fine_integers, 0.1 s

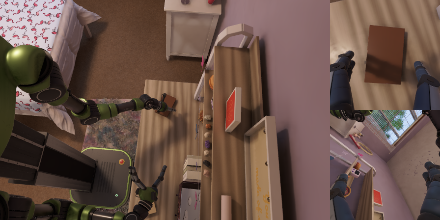R 458 -3 455, -7 98 20, -77 -18 62, 126, tips 0 -90 136, 12 89 138, -12 88 137. L 484 456 47, 14 40 -91, 94 -34 0, 126, tips 0 76 145, 12 -75 146, -12 -75 146. Camera 540 -133 1539, -3 35 -94, 100 9 0
45838,-298,45519,-7772,14856,18795,12610,0,-8956,13605,1151,8856,13784,-1152,8807,13744,48414,45597,4717,-23316,-16279,-5142,12610,0,7594,14490,1152,-7505,14601,-1151,-7541,14575

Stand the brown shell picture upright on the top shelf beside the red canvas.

45839,-287,45520,-7775,14849,18800,12610,0,-9034,13627,1151,8868,13773,-1151,8815,13735,48700,46740,2689,-23313,-16298,-5210,12610,0,6994,14690,1151,-7105,14701,-1152,-7141,14675
